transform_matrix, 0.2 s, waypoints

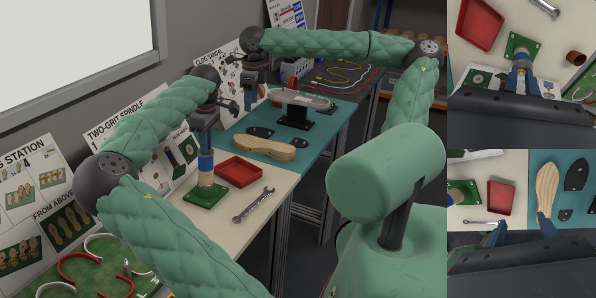R 496 -625 1079, 0 0 -100, 0 -100 0, 64. L 564 -389 1028, 0 -1 -100, 7 100 -1, 16. Camera 144 668 1681, 28 -82 -50, -94 -33 1
right matrix: 1.000 -0.001 -0.004 0.496 -0.001 -1.000 -0.001 -0.625 -0.004 0.001 -1.000 1.079; gripper: 0.064
left matrix: -0.997 0.074 -0.002 0.564 0.074 0.997 -0.006 -0.389 0.001 -0.006 -1.000 1.028; gripper: 0.016

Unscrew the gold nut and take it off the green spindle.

right matrix: 1.000 0.000 -0.004 0.496 0.000 -1.000 -0.001 -0.625 -0.004 0.001 -1.000 1.079
left matrix: -0.915 -0.402 -0.004 0.565 -0.402 0.915 0.002 -0.388 0.003 0.004 -1.000 1.028; gripper: 0.009
